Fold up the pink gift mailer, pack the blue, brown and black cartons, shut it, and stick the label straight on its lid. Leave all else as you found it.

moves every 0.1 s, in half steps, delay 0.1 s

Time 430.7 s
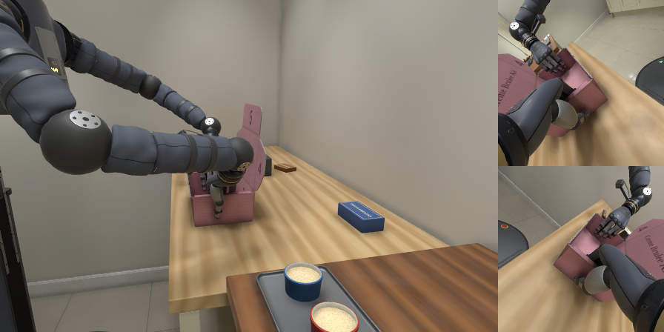C514 R478579445495599511463488592004t516537623i522556626m504556625r488558621l473553609e438519365 L464580502501599488492512599009t516467623i521441627m503443625r488445622l473446609e404500566

R501500498t500512496i498487495 Lt499511501i500482498m501483499r501489499l498483500e515472501
Li500488498m501489500r500491499l500487500e520468498
Ri499488496m501500500 Li500497499m501497500r500494500l501493500e520468496
Li500503500e521468494
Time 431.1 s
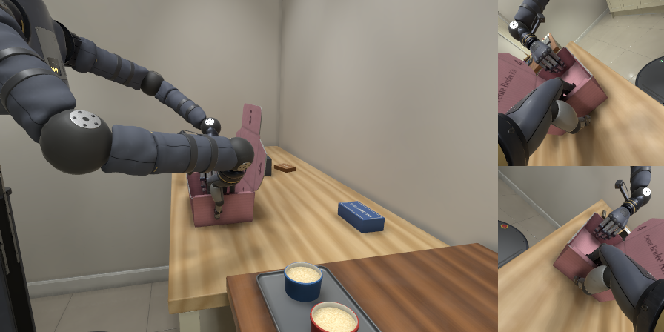C514 R479579445495599511463488592004t516536623i520556626m504556625r488558621l473554609e438519365 L464580502501599488492512599036t515478624i521426625m504428625r488433621l472429609e408494566

Rt500512496 L500494500l500498500e516468497
L500474500
Rm499500500 L500450500
Ri500489496 L500430500
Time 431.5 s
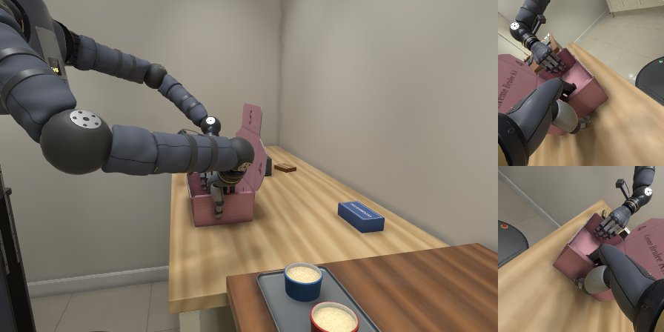C514 R479579445495599511463488592005t516536623i520556626m505556625r488558621l473554609e438519365 L465576502501599488492512599034t515478624i521429625m504429625r488429622l473426609e410487567

Rt500512496 L499420497500498500500
Rt501511496m500497498 L497422490498488499500
L496434482498478499500
L494460473498472499500
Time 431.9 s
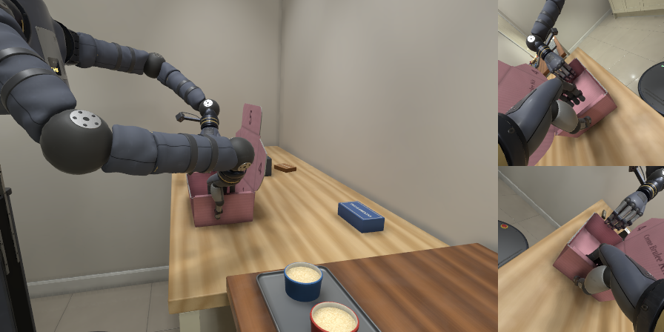C514 R479579445495599511463488592005t516536623i521556626m504555625r488558621l473554609e438519365 L464560501502599487486513598034t515478624i521429625m504429625r488429622l473426609e407475571

L494482468498466499500
Rm500499500 L493494466496464499500
L493496464496464499500
L491498463496464499500
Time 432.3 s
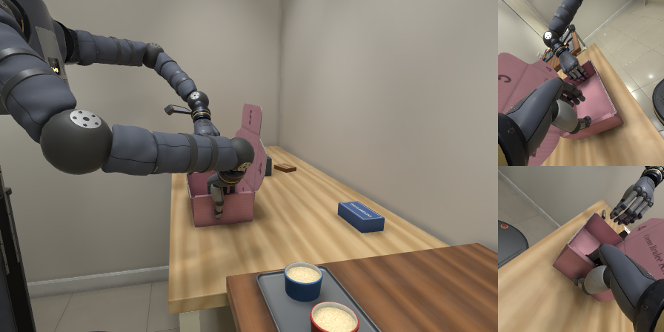C514 R479579445495599511463488592005t516536623i521556626m504555625r488558621l473554609e438519365 L463556494506599487463515592034t515478624i521429625m504429625r488429622l473426609e409467570

L493496464496464499500
L495496465497462497500e549428436
L495496466497462497500e537456447
L493500470499462497500e529480459
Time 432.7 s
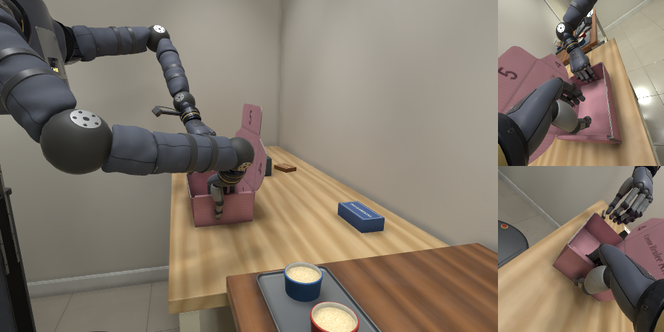C514 R479579445495599511463488592005t516536623i521556626m504555625r488558621l473554609e438519365 L462555486511598486439518578034t515478624i521429625m504429625r488429622l473426609e418453559

L494498468499462497500e529490459
L495498466499464497500e527502463
L493498464499464497500e526514469
L495500460497464497500e524532472
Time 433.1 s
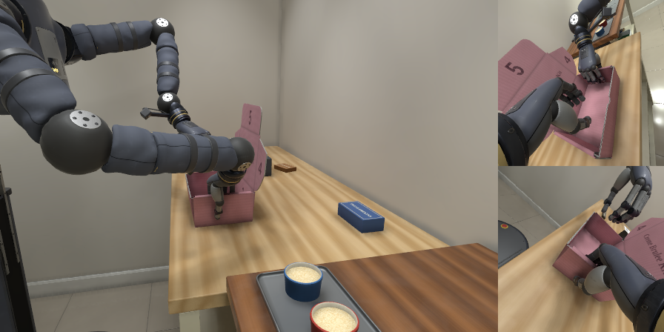C514 R479579445495599511463488592005t516536623i521556626m504555625r488558621l473554609e438519365 L461555480516598489421520558034t515478624i521429625m504429625r488429622l473426609e424454551

Rt500512496i499489496m501500500 L496502456495464496500e524550474
L498508449496464494500e524574472
Re499502502 L501510441494464492500e523592470
L504512438494464492500e522600455
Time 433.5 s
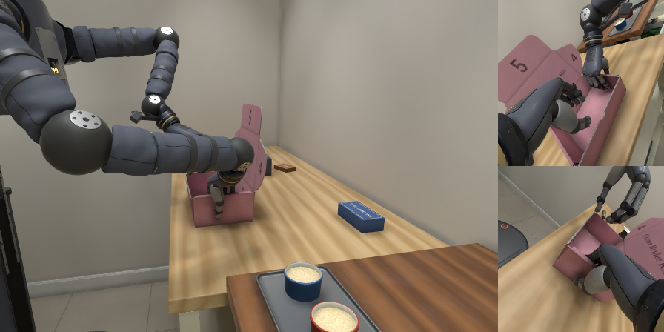C514 R479579445495599511463488592005t516536623i521555626m505556625r488558621l473554609e438519365 L460556470522597491409524534034t515478624i521429625m504429625r488429622l473426609e429468545

L507512437494464492500e518598447
L505514436494464492500e509608442
L505512436493464489500e498614438
L505512436493464489500e490612431
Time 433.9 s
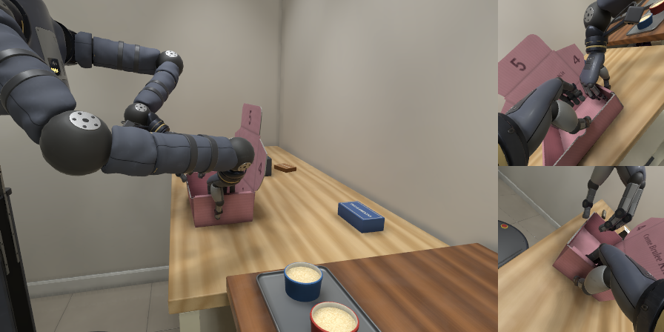C514 R479579445495599511463488592005t516536623i521556626m505556625r488558621l473554609e437519365 L461559456530595493405530508034t515478624i521429625m504429625r488429622l473426609e431490533

L503512442494468492500e489588427
L501508465498480495500e493548451
Rm499501501
hold
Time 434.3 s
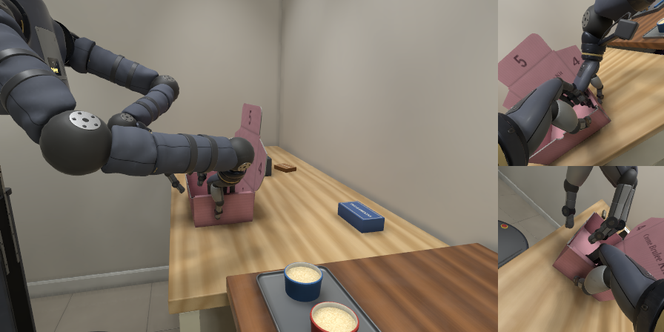C514 R479579444495599511463488592005t516536623i521556626m505556625r488558621l473554609e437519365 L462561446535594497407535489034t515478624i521429625m504429625r488429622l473426609e429502523

Rt501511496m500497498 L499500504
hold
hold
Rt501512496m500499500 L498500499
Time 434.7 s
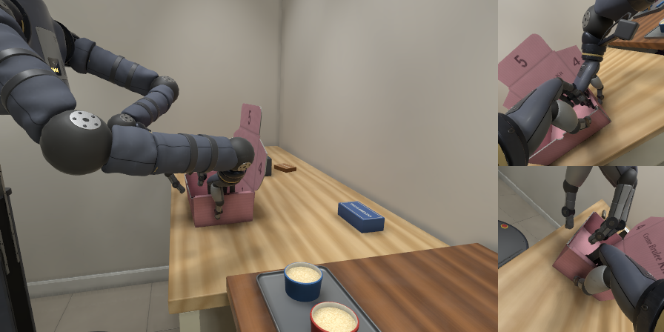C514 R479579445495599511463488592005t516536623i521555626m504555624r488558621l473554609e438519365 L462561447535593497407535489034t515478624i521429625m504429625r488429622l473426609e429502523

L496498499
hold
hold
L500502500
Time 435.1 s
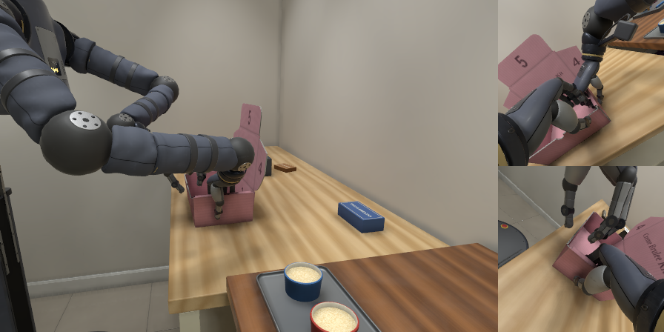C514 R479579445495599511463488592005t516536623i521555626m504555625r488558621l473554609e438519365 L462560447535593497407535489034t515478624i521429625m504429625r488429622l473426609e429502523

L503514491500496500500
L506526483500494500500
L504526482500494500500
L503520491
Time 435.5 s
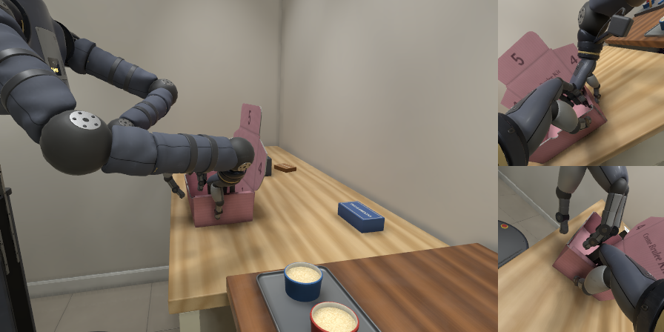C514 R479579445495599511463488592005t516536623i521555626m504555625r488558621l473554609e438519365 L462564444535593498407535486034t515478624i521429625m504430625r488429622l473426609e428506519

L501516496
L500516500
Rm499500500 L499518502
L501522503m500498500
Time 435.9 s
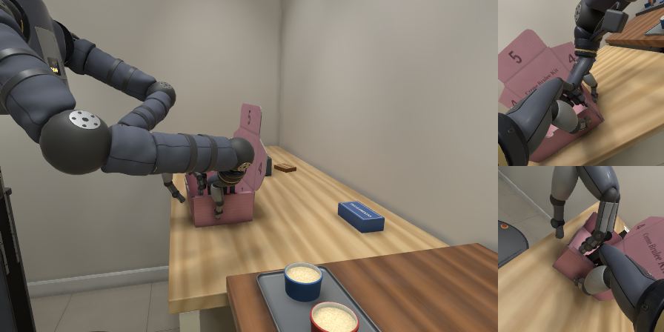C514 R479579445495599511463488592005t516535623i521555626m504555625r488558621l473554609e438519366 L462566443537593498408536486035t515478624i521427625m504429625r488429622l473426609e428507518

Le501500498
hold
Rt502512496m501498498 Li500503501m500499501
hold
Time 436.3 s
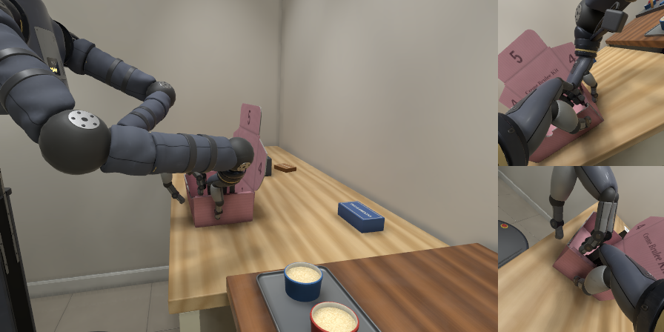C514 R479579445496599511463488592005t516535623i521555626m504555624r488558621l473554609e438519366 L462566443538592497408537486035t515478624i521427625m504428625r488429622l473426609e428507518

Rm501499500 L502514507
L499490527
L495464551i500504500
L488460578m500500499e498464580
L479480599i500499499e487466593
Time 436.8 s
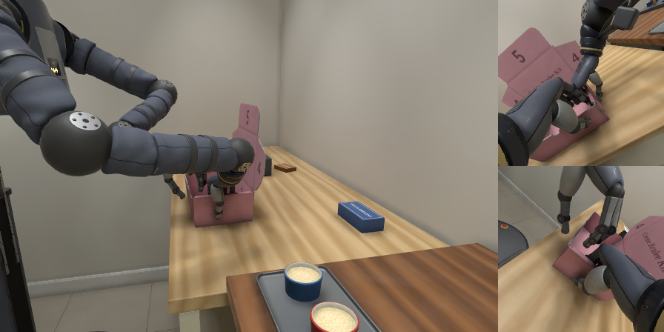C514 R479579445495599511463488592005t516536623i521556626m504556625r488558621l473554609e438519365 L462562450536593498408535486034t515478624i521430626m504428626r488429622l473426609e428502528

L476496608e475472599
L478498607i500498500e466472600
L479498605e458470598
L479498605e450468597
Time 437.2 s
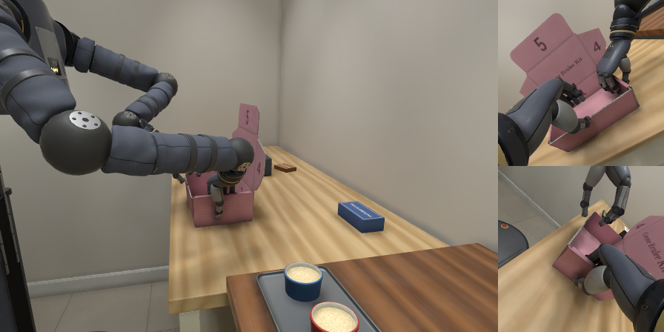C514 R479579445495599511463488592005t516536623i521556626m504556625r488558621l473554609e437519365 L457560473536593498407535486035t515478624i521429625m504428625r488429622l473426609e421496549

L479500605m500501500e443466593
L480504601e439466585
L484516577e440490564
L488528549e445518543
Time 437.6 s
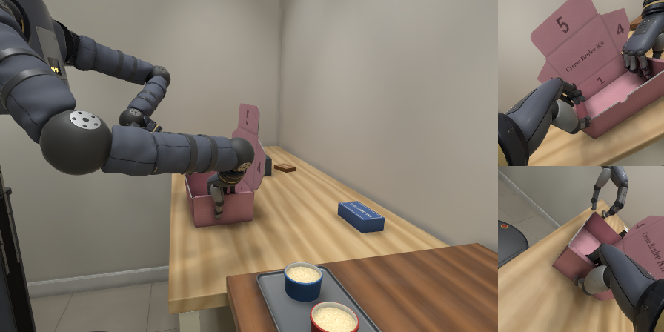C514 R479579445495599511463488592005t516536623i521556626m504556625r488558621l473554609e437519365 L453561495536593498407535486034t515478624i521428625m504429625r488429622l473426609e409491567

L494530525
L498528512t500499500
L501522503
L498520499
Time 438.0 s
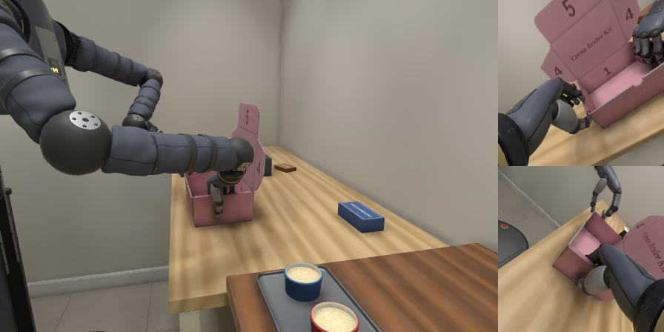C514 R479579445495599511463488592005t516536623i521556626m504556625r488558621l473554609e437519366 L451566500536593498408535486034t515478624i521428625m504429625r488429622l473426609e404494569

L500520500
hold
Li500503500
L501518503
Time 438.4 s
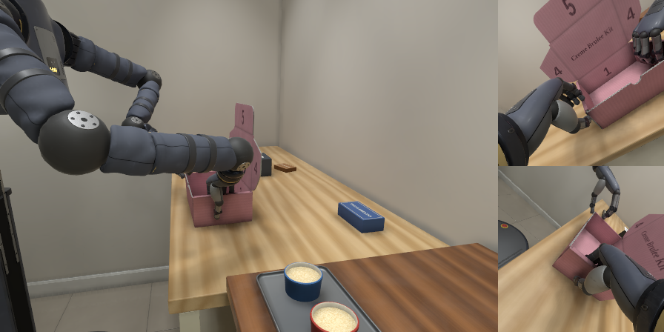C514 R478579445496599511463488592005t516536623i521556626m504556625r488558621l473554609e437519366 L451566499538593498408537486034t515477624i521427625m504429625r488429622l473426609e404495569

Rm499500500
Rt501510497i499491497
Rt500504499i500496499m501500500 Li500503500
Rt500499500i500501500m501500500r500501500l500501500 Li500504500
Rt500498500i500502500m501502500r500502500l500502500
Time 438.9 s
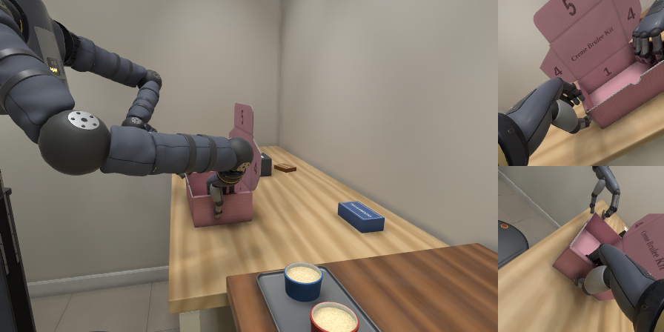C514 R478579445496599511463488592006t516535623i521556627m504556625r488558621l473554609e437519366 L451566499538592498408537486034t515477624i521427625m504429625r488429622l473426609e404495569

Rt500497500i500503500m500504500r500504500l500504500
Rt500496500i500504500m500505500r500505500l500505500
Rt500489501i500514499m500512500r500511500l500514500 Li500505500
Rm499512500l500512501
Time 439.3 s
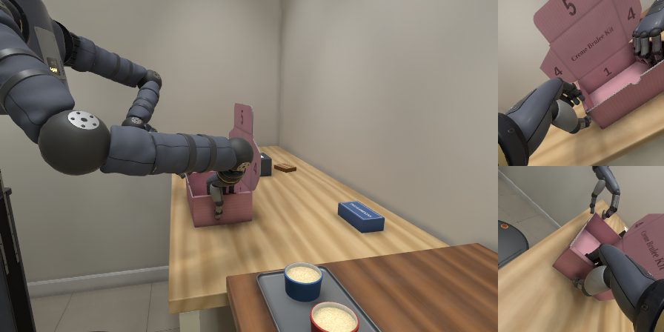C514 R478579445496599511463488592014t516531624i521560627m505560625r488563621l472559609e437519365 L451566499538592498408537486034t515477624i521427625m504429625r488429622l473426609e404495569

Rt499493501i500509499r500507501l500510500 Li500505500
Rl500507500 Li500506500
hold
hold
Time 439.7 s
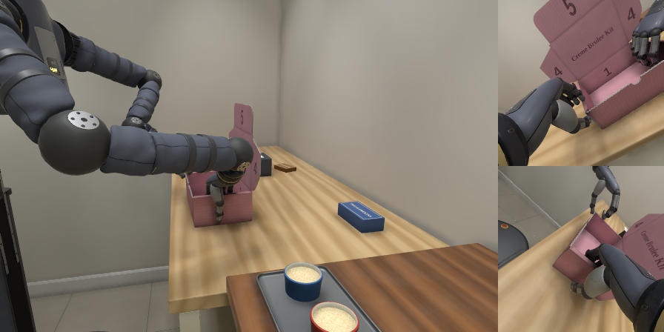C514 R478579445496599511463488592034t515522625i521572626m504571625r488572622l472572609e437519365 L451566499538592498408537486034t515477624i521428625m504429625r488429622l473426609e404495569

Li500506500
hold
hold
hold
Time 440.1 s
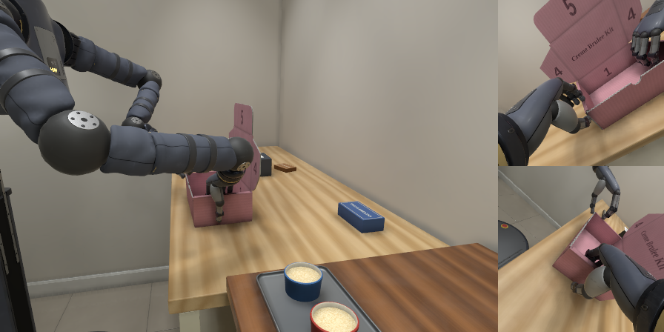C514 R478579445496599511463488592034t515522625i521572626m504571625r488572622l472574609e437519365 L451566499538592498408537486034t515477624i521428626m504429625r488429622l473426609e404495569

R502500501
R502484501
R502464501
R504440501
R504424501 Li500506499
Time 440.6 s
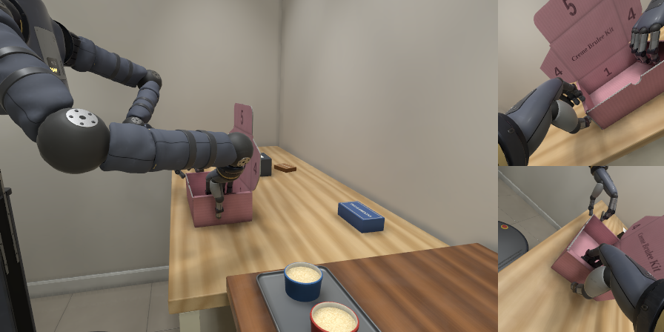C514 R478574445496599511463488592034t515522625i521572626m504571625r488572622l472574609e438517363 L451566499538592498408537486033t515477624i521428626m504429625r488429622l473426609e404495569

R502422501502508501500e506468470
R498432499504518501500
R495460496504528501500
R493484496504534499500
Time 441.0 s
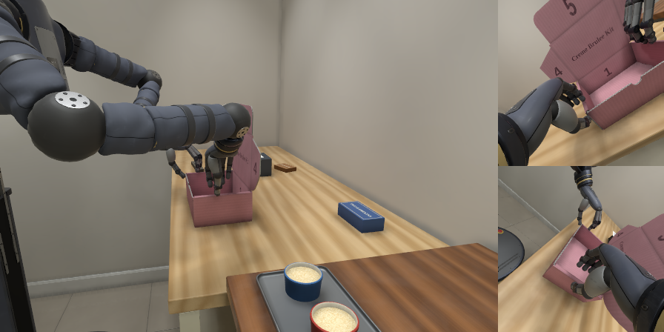C514 R478558444497599513471487595034t515522625i521572626m504571625r488572622l472574609e438511356 L452566500538592498408537486033t515477624i521429626m504429625r488429622l473426609e404495569

R491500497506536500500
R492502497507536498500
R493504496507536498500
R493504496506536500500
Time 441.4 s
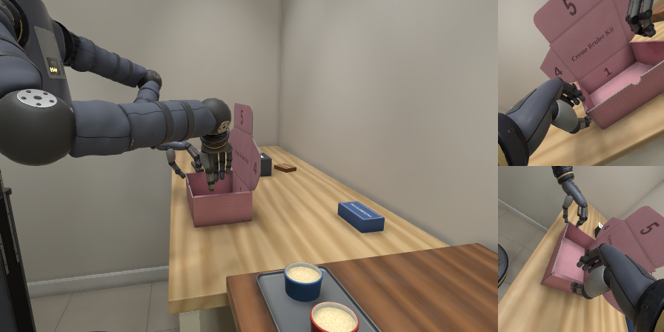C514 R476557444502598518497483598034t515522625i521572626m504571625r488572622l472574609e430511348 L452566499538592498408537486033t515477624i521429626m504429625r488429622l473426609e404495569

R492504497506536500500
R492502497506536500500
R491502497506536500500
R491504497506536500500
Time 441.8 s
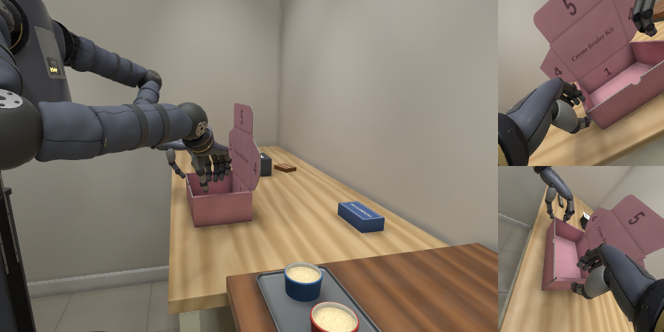C514 R474558443507598521523478595034t515522625i521572626m504571625r488572622l472574609e424511342 L452566499538592498408537486033t515477624i521429626m504429625r488429622l473426609e404495569

R492504497506536500500
R492504499507536498500 Li499506499
R492502499507536498500
R492502499506536500500
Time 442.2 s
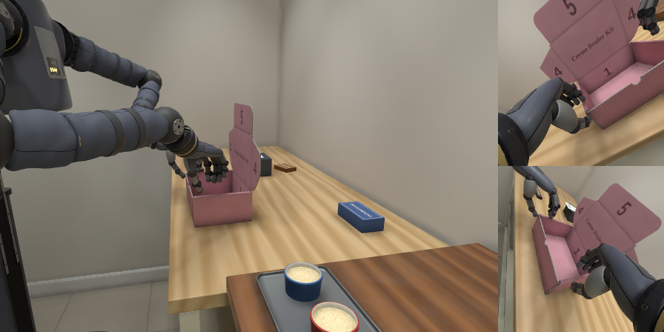C514 R472558442514596523547473584034t515522625i521572626m504571625r488572622l472574609e416516340 L452566499538592498408537486033t515477624i521429625m504429625r488429622l473426609e404495569

R492502497506538500500
R492504497506538500500
R492504497504536499500
R494504498504536499500
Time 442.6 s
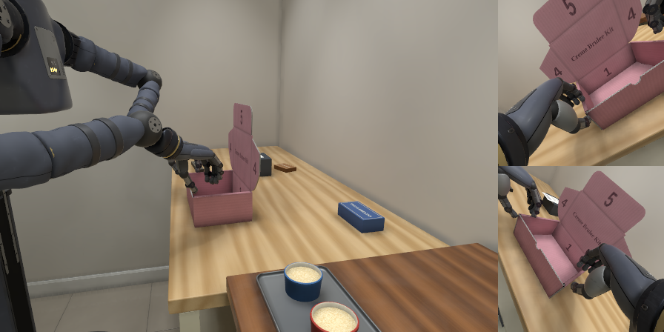C514 R469558441520595523568469567034t515522625i521572626m504571625r488572622l472574609e405526344 L452566499538592498408537486033t515477624i521428625m504429625r488429622l473426609e404495569

R494502500505538498500 Li500507499
R492504499505536498500e445548538
R493516496504534499500e445540536
R496530494504530499500
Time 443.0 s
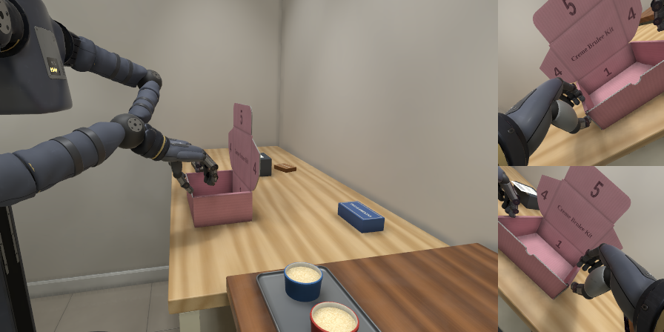C514 R468559441528594521582466545034t515522625i521572626m504571625r488572622l472574609e393536351 L452566499538592498408537486033t515477624i521428625m504429625r488429622l473426609e404495569

R499526497502518501500
R500510500500506500500
hold
R502502501500500500500
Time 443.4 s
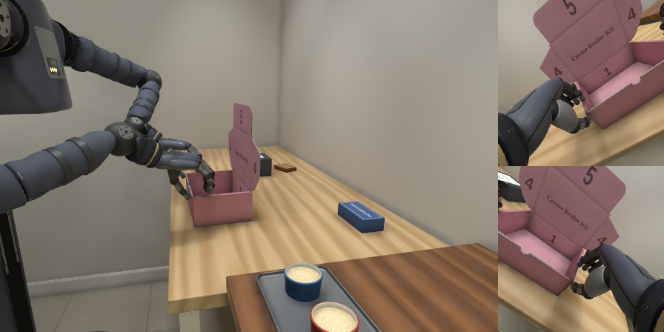C514 R467562440530593519587465535034t515522625i521572626m504571625r488572622l472574609e388539355 L452566499538592498408537486033t515478624i521429625m504429625r488429622l473426609e404495569

hold
R504510501
R506520500
R504524499500498500500
